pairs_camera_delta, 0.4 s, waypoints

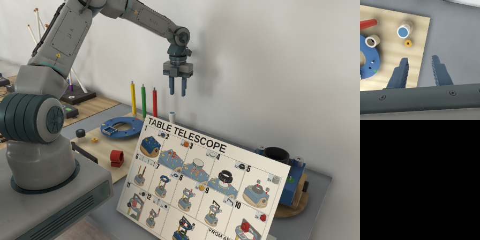R -9 -113 1124, -1 89 45, 92 18 -34, 38. Base. Camera 619, 1 -89 -45

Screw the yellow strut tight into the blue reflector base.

position x=-112 y=-63 z=+85 rotation rx=+0.2 ry=-4.0 rz=-1.8 | base forward=+0 left=+0 turn_left=+0.0
